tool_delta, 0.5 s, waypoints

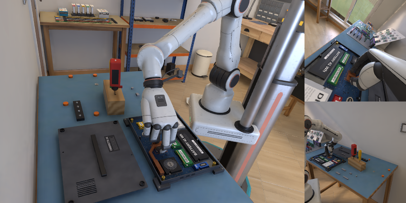R 94 506 557, 0 100 -1, 34 -1 -94, 17, tips 19 45 177, 33 81 178, 9 86 179, -14 61 79, -31 60 72. Base. Camera 1345, 7 52 85, 99 -13 0

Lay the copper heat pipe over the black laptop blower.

R499502504500499503485t504521494i499492497m499489495r500500500l501500500 B500500500
